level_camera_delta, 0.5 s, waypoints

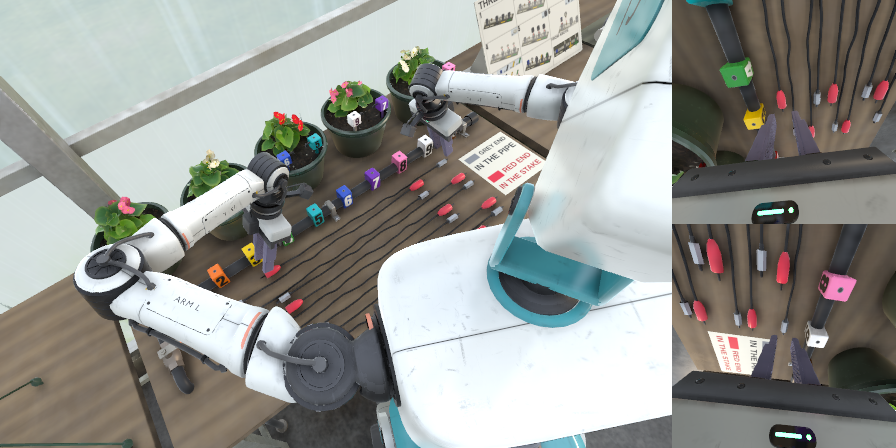R 205 740 723, 28 94 20, -57 0 82, 26. L -256 740 405, -28 94 -20, 58 0 -82, 30. Base. Camera 813, -10 83 55, 99 12 0

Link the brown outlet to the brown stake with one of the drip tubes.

R501539496500500500500 L500538507500500500500 B499500500
